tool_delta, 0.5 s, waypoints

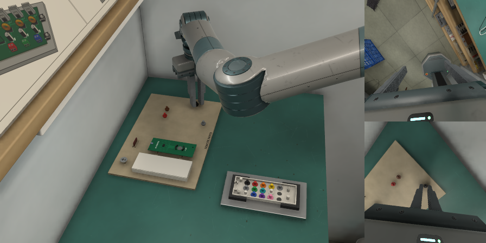R 12 754 968, 0 100 1, 93 -1 38, 16. L 591 461 161, 0 100 0, -76 0 65, 128. Base. Camera 785, -3 65 76, 100 5 0

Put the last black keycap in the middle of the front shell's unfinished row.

R500500501500500500489 L500500500500500500500
